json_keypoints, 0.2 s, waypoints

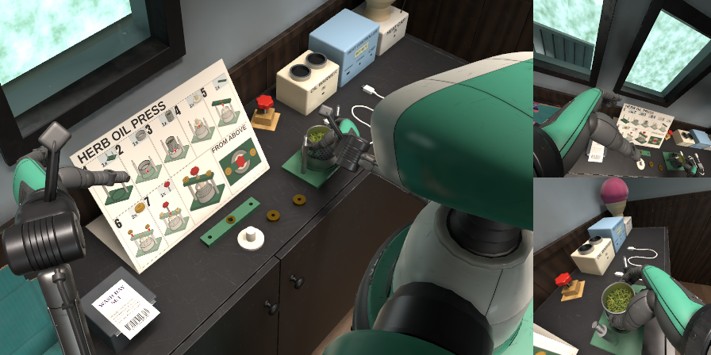R 383 -562 86, 68 -16 -71, -24 -97 0, 61, tips 15 9 124, 23 85 125, 6 85 125, -10 43 56, -22 42 51. L 495 65 545, 1 -84 -55, -100 -5 6, 96, tips 15 12 123, 21 -106 124, 4 -106 125, -13 -107 122, -28 -104 102. Base. Camera 33 458 1150, 29 -60 -75, -90 -44 0
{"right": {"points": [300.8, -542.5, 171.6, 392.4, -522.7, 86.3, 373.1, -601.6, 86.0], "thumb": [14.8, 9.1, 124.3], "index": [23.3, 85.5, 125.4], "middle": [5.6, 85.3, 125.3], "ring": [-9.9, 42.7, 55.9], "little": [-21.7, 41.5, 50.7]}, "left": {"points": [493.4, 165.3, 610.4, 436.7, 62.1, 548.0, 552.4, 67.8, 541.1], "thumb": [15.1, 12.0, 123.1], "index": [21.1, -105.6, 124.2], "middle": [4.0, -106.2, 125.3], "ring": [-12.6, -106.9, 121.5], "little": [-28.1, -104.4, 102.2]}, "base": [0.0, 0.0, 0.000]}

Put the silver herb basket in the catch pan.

{"right": {"points": [299.5, -542.6, 166.3, 389.1, -529.4, 80.9, 373.9, -594.0, 80.7], "thumb": [16.6, 31.1, 121.4], "index": [23.3, 75.5, 124.4], "middle": [5.6, 73.3, 123.3], "ring": [-10.1, 42.9, 55.7], "little": [-21.4, 41.5, 50.7]}, "left": {"points": [493.3, 165.7, 610.0, 436.7, 62.5, 547.6, 552.3, 68.3, 540.7]}}
